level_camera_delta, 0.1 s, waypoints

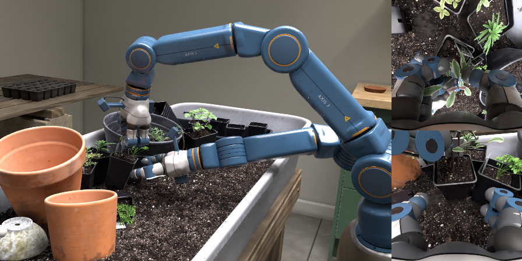R -102 386 1089, -95 29 11, 16 17 97, 79, tips 0 -52 116, 15 50 118, -15 50 117. L -145 307 1092, -16 96 22, -47 -27 84, 13, tips 0 18 107, 17 -18 109, -15 -17 108. Camera 455, 1 25 97, 100 -6 0

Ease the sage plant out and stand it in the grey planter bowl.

R500500500499499500501t500500500i500500500m500501500 L504500500500500496487t500496497i499504498m500501500
